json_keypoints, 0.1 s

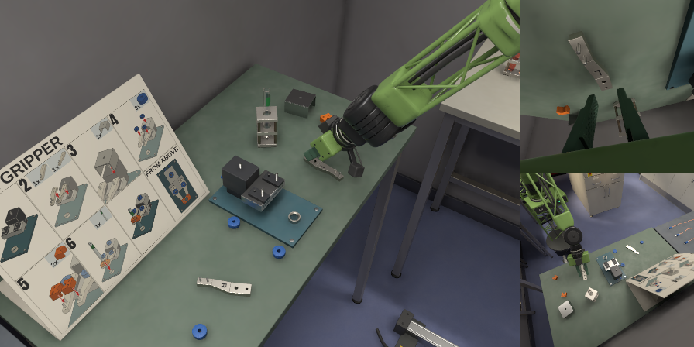R 1013 -138 35, 52 -26 -81, 45 89 0, 33. Base. Camera 821 670 844, 26 -63 -73, -93 -36 -1
{"arm": {"points": [950.5, -106.0, 132.8, 1000.9, -161.3, 35.3, 1024.8, -114.3, 35.3]}, "base": [0.0, 0.0, 0.000]}

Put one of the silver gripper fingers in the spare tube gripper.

{"arm": {"points": [950.5, -106.1, 126.8, 1000.9, -161.3, 29.3, 1024.8, -114.3, 29.3]}, "base": [0.0, 0.1, 0.000]}
